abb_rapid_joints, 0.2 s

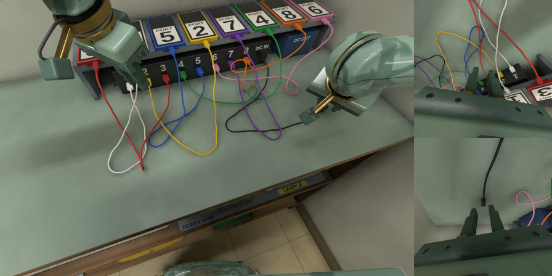R joints 128 55 -125 128 92 -102 151, 508 -317 872, 40 -37 -84, 69 73 1, 25. L joints 114 40 -85 116 124 -104 75, 502 118 967, 21 -15 -97, 57 82 0, 21. Torso joints 204. Base. Head -3 57. Camera 197 -3 1223, 54 -3 -84, -5 -100 0
T_ROB_R: MoveAbsJ [127.8,54.7,-124.6,128.2,92.2,-101.9,151.5], vmax, fine, tool0;
T_ROB_R: g_MoveTo 25.3;
T_ROB_L: MoveAbsJ [114.4,40.0,-84.9,115.7,124.2,-103.6,74.5], vmax, fine, tool0;
T_ROB_L: g_MoveTo 20.8;
Set_torso [204.3];
Set_base [0.0,0.0,0.0];
Set_head [-2.8,57.3];

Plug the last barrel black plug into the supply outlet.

T_ROB_R: MoveAbsJ [125.0,54.4,-124.9,125.7,89.0,-100.3,150.6], vmax, fine, tool0;
Set_head [-2.7,57.2];
